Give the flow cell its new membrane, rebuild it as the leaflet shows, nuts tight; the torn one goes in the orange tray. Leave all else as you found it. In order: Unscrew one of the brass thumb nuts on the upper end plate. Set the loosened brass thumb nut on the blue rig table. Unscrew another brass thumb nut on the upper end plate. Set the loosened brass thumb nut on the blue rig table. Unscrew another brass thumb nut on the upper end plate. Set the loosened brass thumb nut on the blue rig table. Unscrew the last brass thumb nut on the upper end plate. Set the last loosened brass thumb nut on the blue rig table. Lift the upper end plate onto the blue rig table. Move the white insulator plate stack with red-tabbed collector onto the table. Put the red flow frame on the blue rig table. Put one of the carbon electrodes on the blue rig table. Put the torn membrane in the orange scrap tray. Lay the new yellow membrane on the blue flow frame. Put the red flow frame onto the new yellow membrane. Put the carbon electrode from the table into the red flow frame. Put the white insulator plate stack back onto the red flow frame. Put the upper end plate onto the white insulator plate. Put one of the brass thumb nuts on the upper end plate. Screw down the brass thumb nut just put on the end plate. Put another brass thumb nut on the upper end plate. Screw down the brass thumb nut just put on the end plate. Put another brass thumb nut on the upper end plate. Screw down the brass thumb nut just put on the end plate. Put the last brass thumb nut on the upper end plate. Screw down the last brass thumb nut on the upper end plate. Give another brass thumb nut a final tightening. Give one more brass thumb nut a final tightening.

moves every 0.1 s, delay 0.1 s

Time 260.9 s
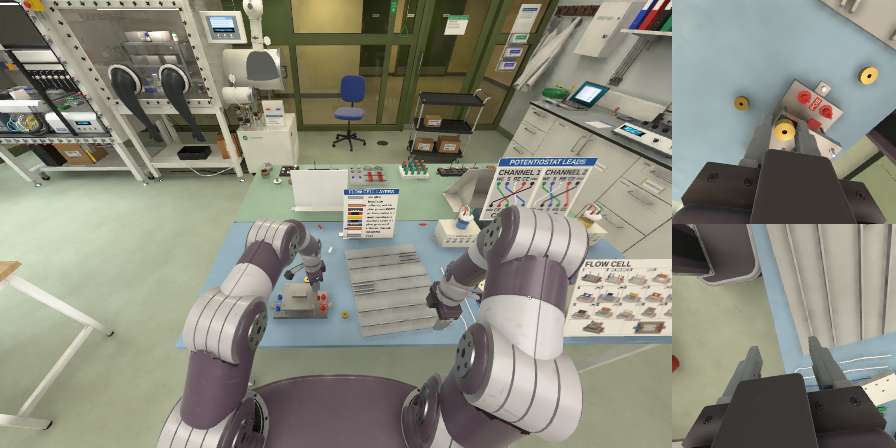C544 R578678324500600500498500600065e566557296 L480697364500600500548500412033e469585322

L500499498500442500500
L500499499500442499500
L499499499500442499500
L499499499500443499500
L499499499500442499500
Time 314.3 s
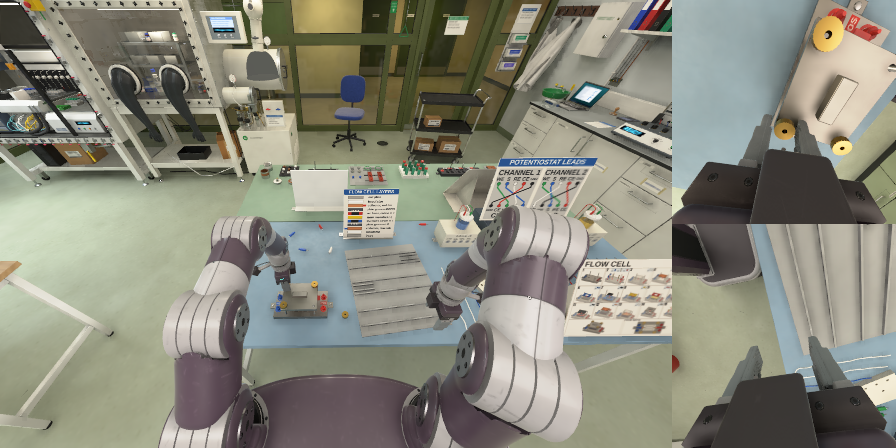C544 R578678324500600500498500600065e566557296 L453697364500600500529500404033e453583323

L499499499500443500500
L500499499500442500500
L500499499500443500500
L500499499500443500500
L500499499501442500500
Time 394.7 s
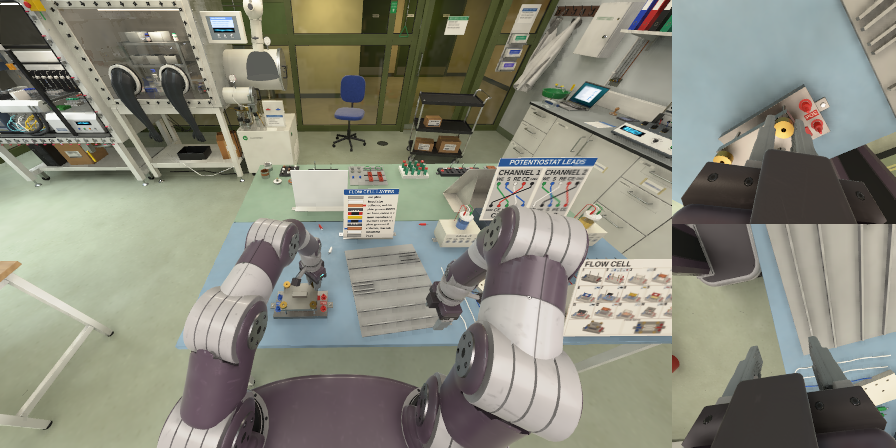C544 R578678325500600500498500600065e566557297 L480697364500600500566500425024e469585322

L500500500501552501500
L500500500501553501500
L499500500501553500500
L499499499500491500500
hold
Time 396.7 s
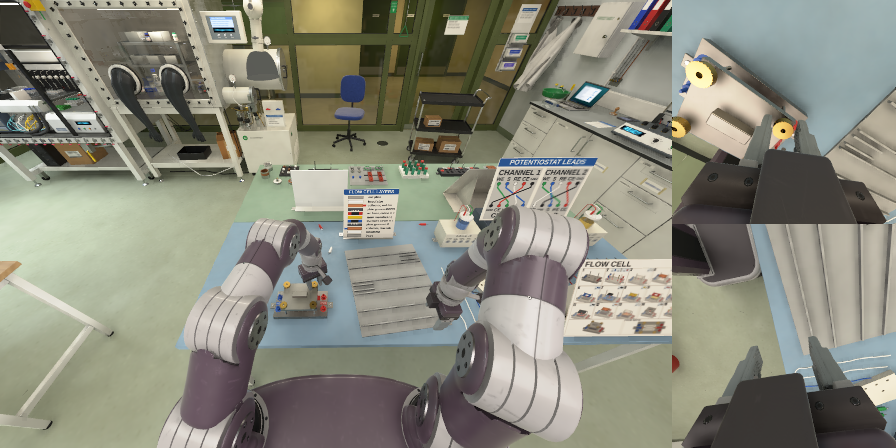C544 R578678324500600500498500600065e566557296 L480697364499600500583501556032e469585322

L500499499500468500500
L499499499500490500500
hold
hold
L499499499501523500467
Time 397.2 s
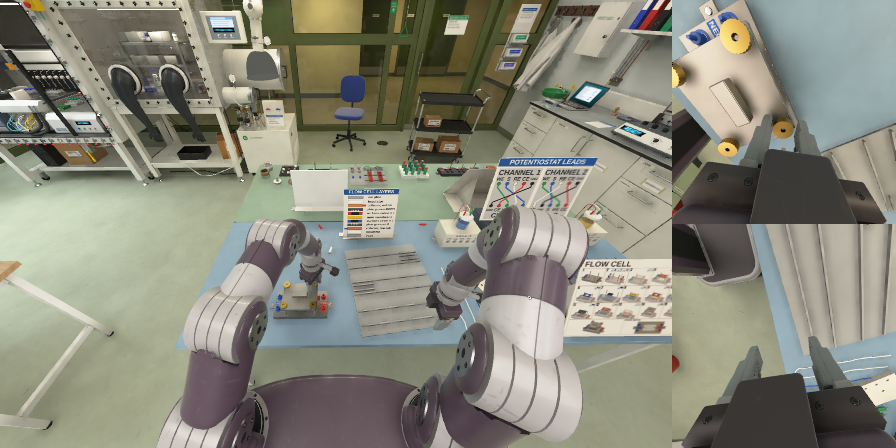C544 R578678324500600500498500600065e566557296 L480697364500600499555501584032e469585322

L500499499501546500500
L500499499500552500500
L500499499500553500500
L500499499500554501500
L500499499500553501500
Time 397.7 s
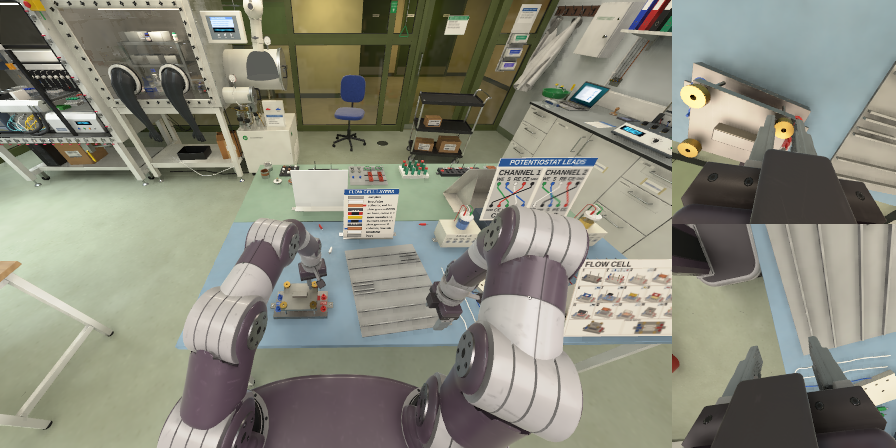C544 R578678324500600500498500600065e566557296 L480697364500600500599500514025e469585322

L500499500500554500500
L500499500500554500500
L500499499500553500500
L499499499500551500500
L499499499500532500500
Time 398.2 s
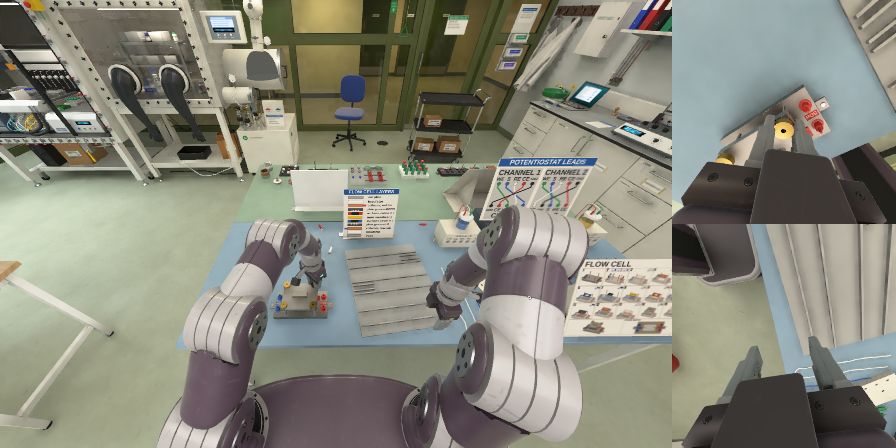C544 R578678324500600500498500600065e566557296 L480697364500600500565500424025e469585322

L499499499501512500500
hold
hold
L499499499500501501512
hold
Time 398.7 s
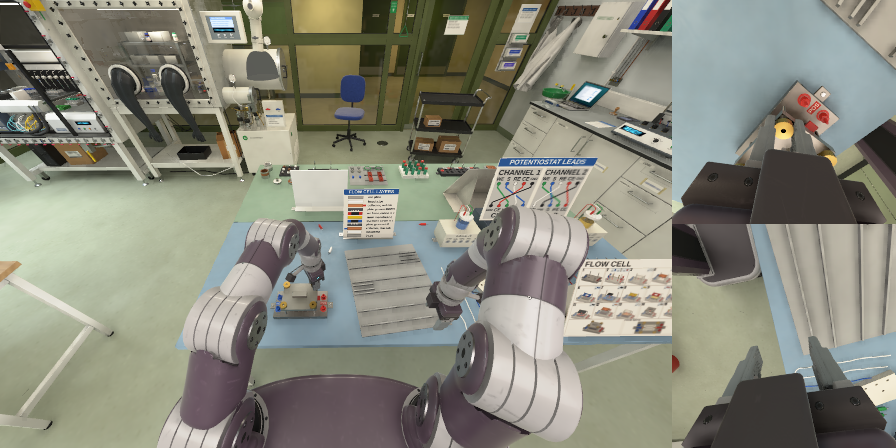C544 R578678324500600500498500600065e566557296 L480697364500600500550500413024e469585322

hold
hold
hold
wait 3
L500486499
L500472499500500499509
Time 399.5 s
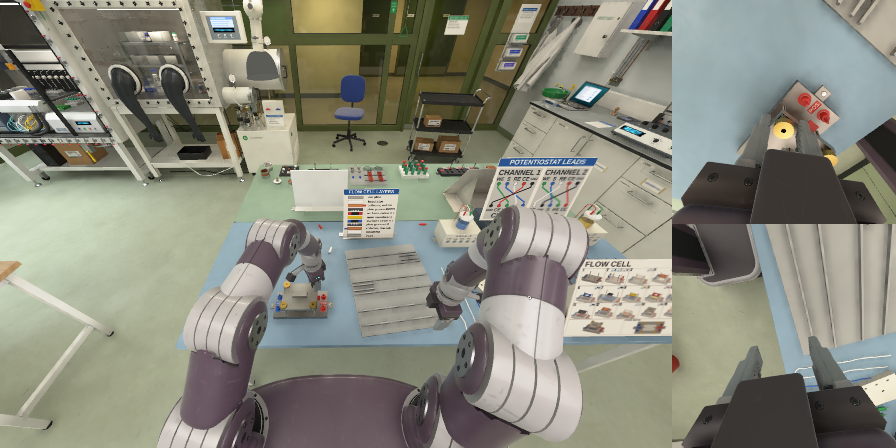C544 R578678324500600500498500600065e566557296 L480697364500600500549500413036e469585322

L499463498
L498457498500500500511
L496453495
L492454491500499500507
L485463485499495500500
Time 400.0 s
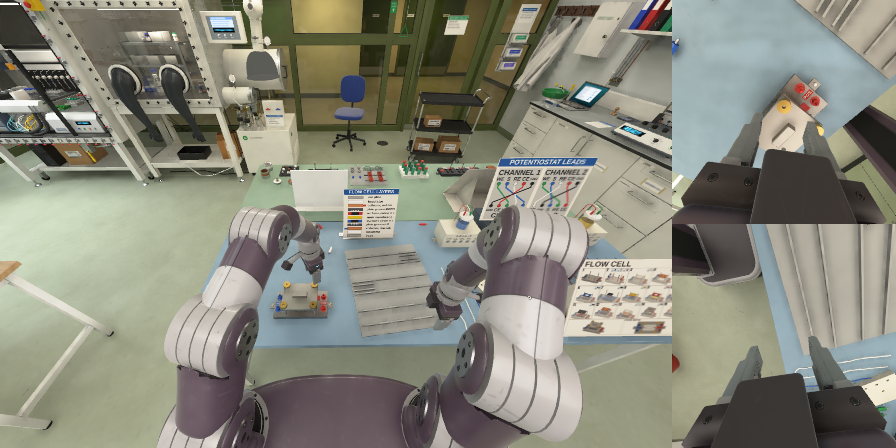C544 R578678324500600500498500600065e566557296 L480677363500600501549501413056e467571314

L479474479499490500505
L475484475499486500500
L473489472499483500504
L470492469499483500500
L467494466499483500505
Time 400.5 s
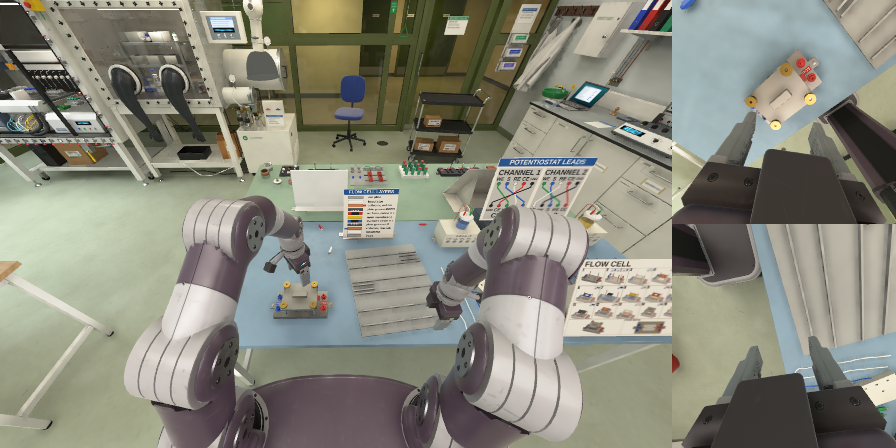C544 R578678325500600500498500600065e566557297 L469664352501600501565500424072e460557303

L465495465500482500500
L465495465500483501505
L466495465499483501500
L467495465499483500504
L466495465499483500500
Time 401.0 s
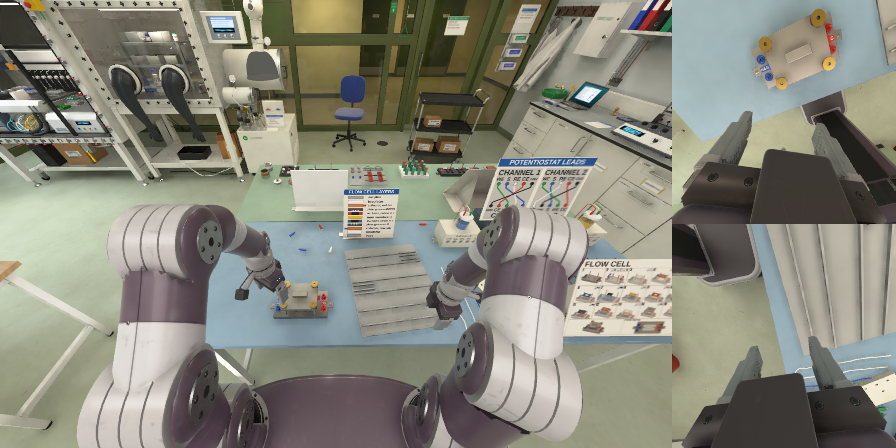C544 R578678325500600500498500600065e566557297 L451661334501600501586500449082e452550289

L466495465499483501505
L467495465499483501500
Re500500499 L468495466499484501500e491491482
L474496473499487501500e493493487
L481497480499490501500
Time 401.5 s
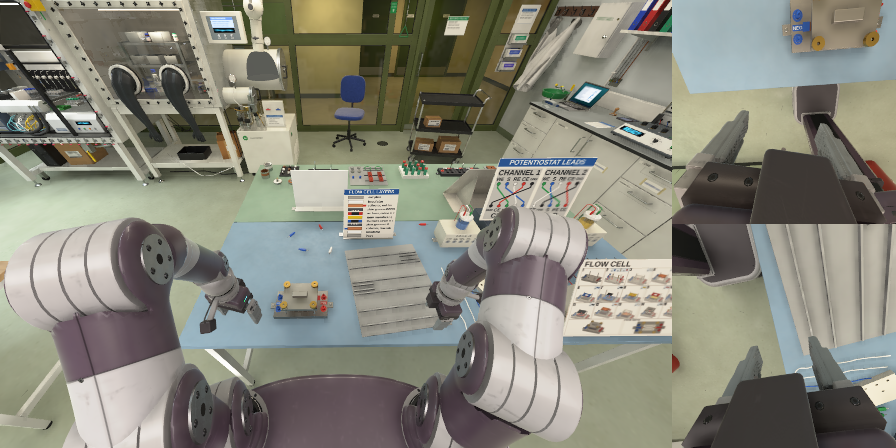C544 R578678325500600500498500600065e566558297 L433659316501600501598499478091e446545277

L489499488
L496499496499498501500
hold
hold
Re500500499 Le499498503
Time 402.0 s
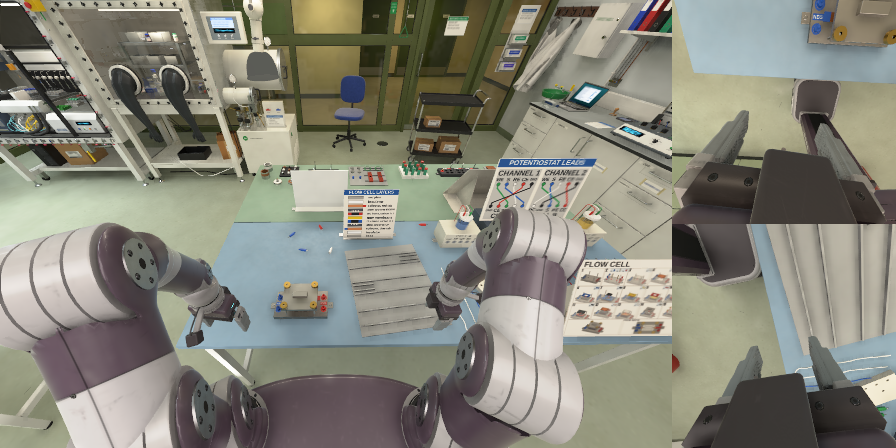C544 R578678325500600500498500600065e566558297 L428658311500600500599500488091e445544274

hold
hold
hold
hold
hold
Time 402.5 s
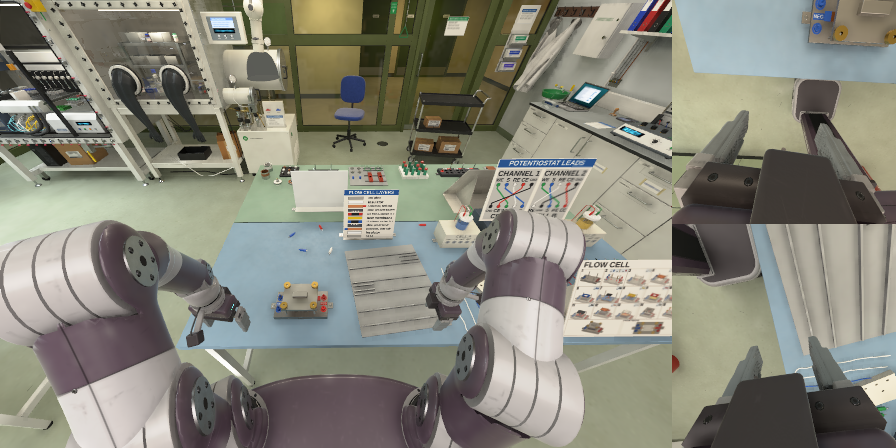C544 R578679325500600500498500600065e566558297 L428659311500600500599500488091e444544275

hold
hold
hold
hold
hold
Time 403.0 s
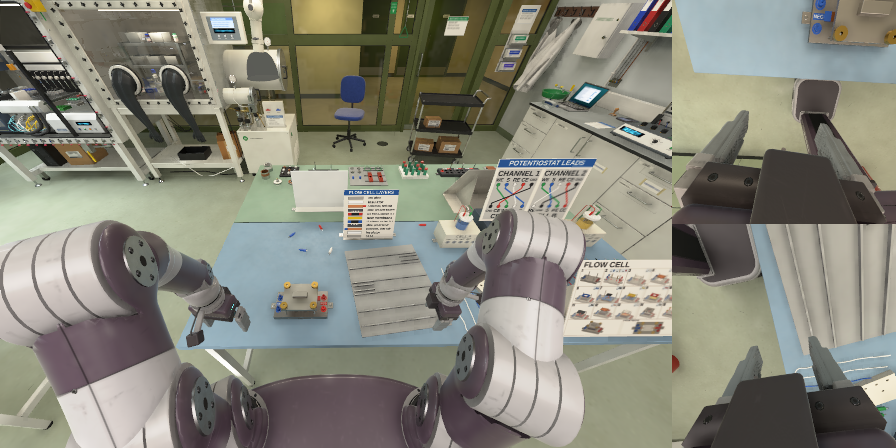C544 R578679325500600500498500600065e566558297 L427659311500600500599500488091e444544275

done
